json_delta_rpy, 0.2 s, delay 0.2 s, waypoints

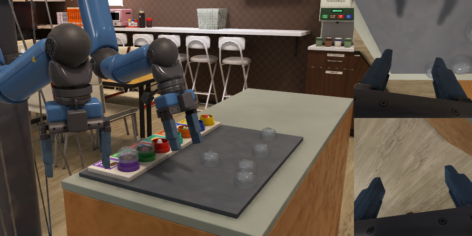R 515 -251 940, 0 0 -100, 56 83 0, 94. L 569 45 909, 35 -8 -93, 21 98 0, 63. Base. Camera 1062 -728 1226, -54 80 -27, 83 56 -1

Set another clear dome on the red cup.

{"right": {"position": {"x": 0.0, "y": 0.4, "z": 0.3}, "rotation": {"roll": 0.1, "pitch": -0.3, "yaw": 0.3}}, "left": {"position": {"x": 95.0, "y": 34.2, "z": -13.9}, "rotation": {"roll": 0.0, "pitch": 0.3, "yaw": -8.0}}, "base": {"forward": 0.2, "left": -0.2, "turn_left": 0.0}}
